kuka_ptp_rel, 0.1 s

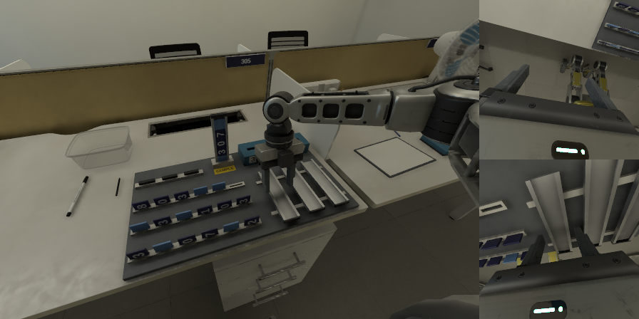R joints 86 47 -99 95 98 -89 47, 415 -232 58, -26 0 -97, 0 -100 0, 58. L joints 143 79 -107 125 120 -113 50, 279 320 303, 0 0 -100, 0 -100 0, 110. Torso joints 321. Base. Head -18 42. Camera 119 -26 460, 71 -23 -67, -31 -95 0

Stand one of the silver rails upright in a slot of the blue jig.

R: PTP_REL {A1 -0.91, A2 -0.27, A3 -0.25, A4 -0.50, A5 -0.63, A6 0.86, A7 -0.23}
